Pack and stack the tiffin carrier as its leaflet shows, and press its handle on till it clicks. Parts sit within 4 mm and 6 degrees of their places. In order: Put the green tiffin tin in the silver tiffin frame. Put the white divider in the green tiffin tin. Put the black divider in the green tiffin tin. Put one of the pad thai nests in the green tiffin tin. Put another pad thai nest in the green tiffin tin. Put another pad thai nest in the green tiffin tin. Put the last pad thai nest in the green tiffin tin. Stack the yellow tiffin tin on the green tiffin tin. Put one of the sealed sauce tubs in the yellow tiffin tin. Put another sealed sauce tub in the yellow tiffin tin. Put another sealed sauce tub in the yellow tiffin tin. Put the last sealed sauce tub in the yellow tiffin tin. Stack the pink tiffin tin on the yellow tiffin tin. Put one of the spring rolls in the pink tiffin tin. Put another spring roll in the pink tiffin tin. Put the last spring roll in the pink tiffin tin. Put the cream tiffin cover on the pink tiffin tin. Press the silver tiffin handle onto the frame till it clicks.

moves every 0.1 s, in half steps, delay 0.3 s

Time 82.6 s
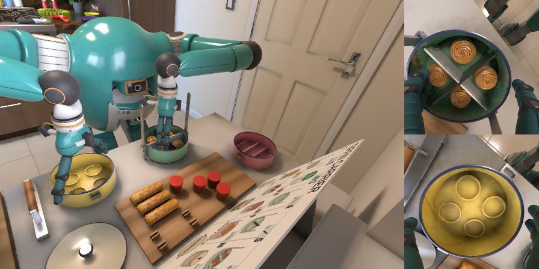C536 R437610349500600500515500599126t500409635i512590636m488590636e365534338 L484609398500600500504500600126t500575645i512425646m488426646e547546438

L500456500
L500460500503500500500
L500476500
hold
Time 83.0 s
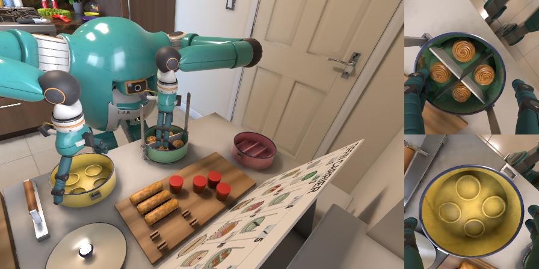C536 R437610349500600500515500599126t500409635i512590636m488590636e365534338 L484604398500600500504500600126t500575645i512426646m488426646e546543438

hold
Rt500507505i500494504m500497503 L514496486500496500500t500495500i500505500m500505500
Rt500515510i500487509m500489508 L530490470500488500500t500487500i500512500m500513500
Rt500514508i500487508m500489508 L549484455498480499500t500488500i500512500m500512500e505492510
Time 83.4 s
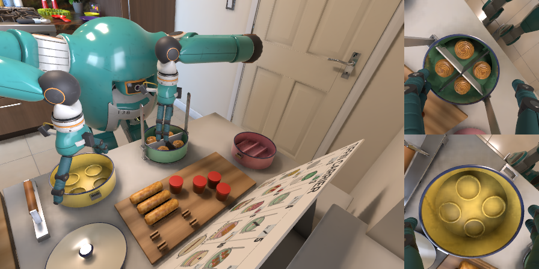C536 R437610349500600500515500599126t500409635i512590636m488590636e365534338 L484598398500600501504499600126t500575645i512426646m488426646e546541439

Rt500504502i500494504m500489507 L563480444497476500500t500490500i500511500m500511500e505488512
Rt500508503i500493503m500495502 L577478440497472500500t500493500i500511500m500511500
Rt500523508i500482506m500485505 L585478443500470500500t500495500i500511500m500512500
Rt500538511i500471509m500475508 L592476452500470500500t500495500i500511500m500511500
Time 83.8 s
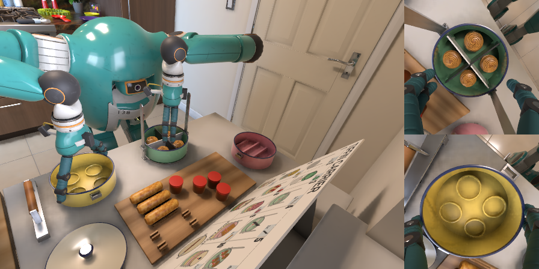C536 R437610349500600500515500599126t500417642i512583642m488584641e365534338 L490596393501600501496499600110t500564646i512436647m488437647e547540440

Rt500542510i500468509m500471509 L596476463498470499500t500494500i500511500m500511500
Ri500468509 L596476476498472499500t500493500i500511500m500512500
Rt500541509m500471509 L588480483498474499500t500492500i500511500m500512500
L570484488498480499500t500491500i500512500m500512500
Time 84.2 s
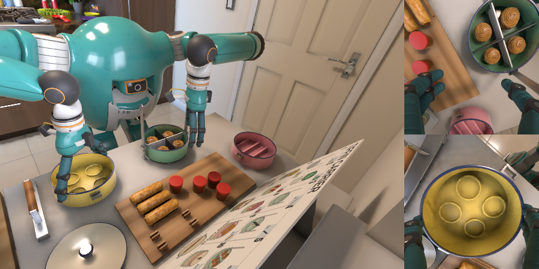C536 R437610349500600500515500599126t500419642i512581642m488582642e365534338 L508592381499600501475499597090t500556646i512449647m488450647e548539442

R500500500 L548490493498486499500t500491500i500510500m500505500
R500492500 L524494497t500491500i500505500m500505500
R500484500 Lt500491500i500503500
R502470501500492500500 Lt500498499i500503499m500503499
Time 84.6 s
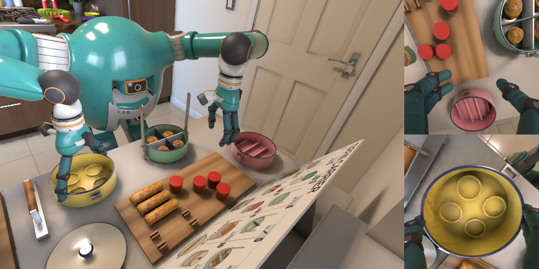C536 R437610349500600500515500599126t500420642i512581642m488582642e365534338 L526587377500600500457499590067t500548646i512462647m488464647e550538446

R503456503500484500500 Lt500487497i500513497m500512497
R506438505500476500500 Lt500495500i500501500m500501500
R509426508500470500500 Lt500496501m500498501
R512422510500466500500
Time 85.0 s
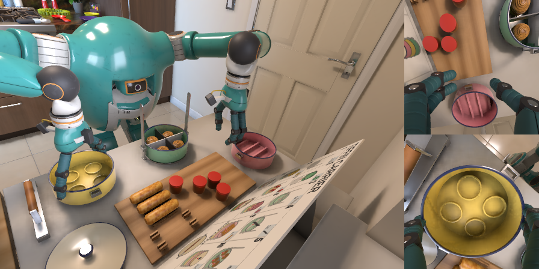C536 R437607349500600500513500599126t500420643i512582642m488582642e364533339 L529587376500600500454500589052t500538646i512468647m488468647e551538447

R512422513500464500500
R516422516500464500500
R520422517500464500500e523470504
R524424521500464500500i500467510
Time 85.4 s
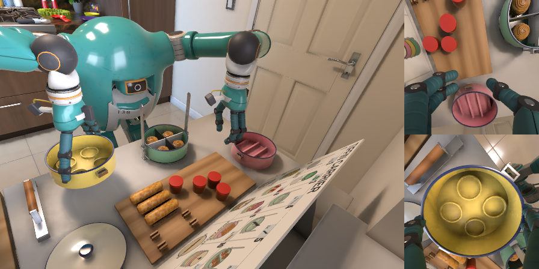C536 R438594350500600500495500600126t500420643i512582642m488582642e364530340 L529587376500600500454500589044t500532646i512471646m488471646e551538447

R528428526500466500500
R531432531500466500500
R537436534500464500500
R542442538500464500500
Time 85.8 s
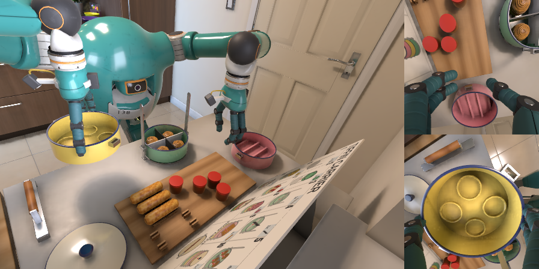C536 R442575354500600500465500594126t500420643i512581642m488582642e369524341 L529587376500600500455500589046t500532646i512470647m488469647e551538447

R545446540500464500500
R546450544500464500500e560466509
R549456547500466500500e562466513
R552464549500466500500e566470514 Le499492502
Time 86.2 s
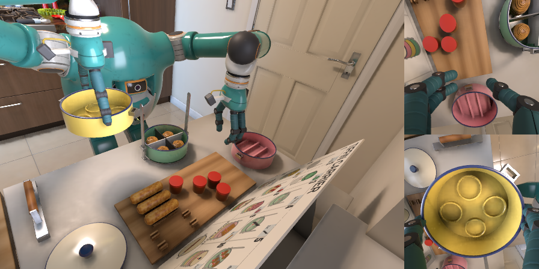C536 R449563360500600500444500583126t500420643i512582642m488582642e379518341 L529587376500600500455500589046t500532646i512470647m488469647e551538447

R556474552500464500500e569476514
R559486555501464498500i500466510e571482515
R557496556501464498500
R556508555500464500500
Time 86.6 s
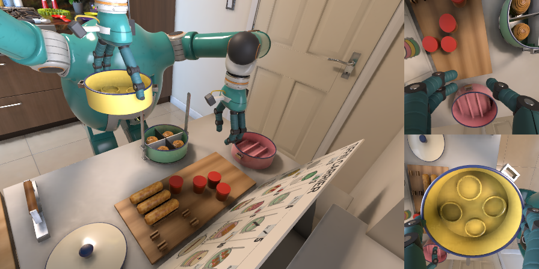C536 R460553371500600500422500563126t500420643i512582642m488582642e393512343 L529587376500600500454500589046t500532646i512470647m488469647e551538447

R557516553500466500500
R552524549501468498500
R546528544501470498500
R534524531498476499500
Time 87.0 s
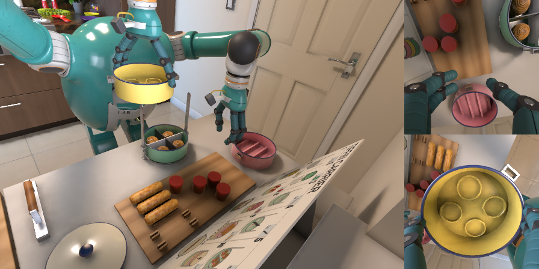C536 R471551382500600500410500543126t500420643i512582642m488582642e409509346 L529587376500600500454500589046t500532646i512470647m488469647e550537447

R522518521498484499500
R509508511501492498500
hold
R500498500
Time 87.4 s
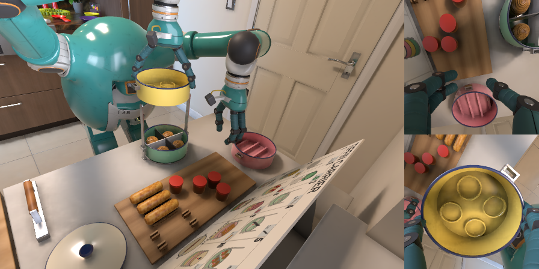C536 R482557392500600500402500519126t500420643i512582642m488582642e422510350 L529587376500600500455500589046t500532646i512470647m488469647e550537447

hold
R500502500
R501516498498500499500e500500500
R501530498497500500500t500540509i500465510e501504498
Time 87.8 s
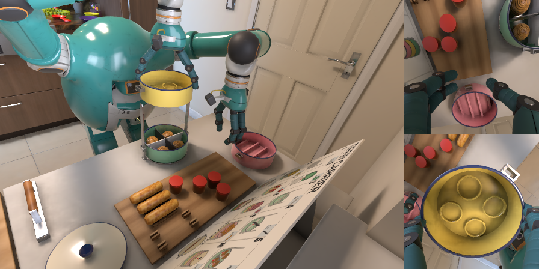C536 R483558393500600500401500516126t500420643i512582642m488582642e423511350 L529587376500600500455500589046t500532646i512470647m488469647e550537447

R500538500e504510495
R500542500
R500544500
R500550500
